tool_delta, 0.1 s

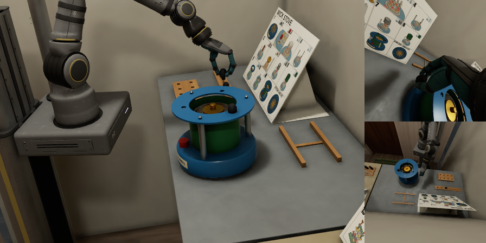R 70 536 1328, 0 100 0, 94 0 -33, 17, tips 13 23 104, 20 53 105, 5 53 105. Base. Camera 734, -5 46 89, 99 10 0

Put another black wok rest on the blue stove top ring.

R448512475500500509485t501512497i499493498m500495498 B500500500
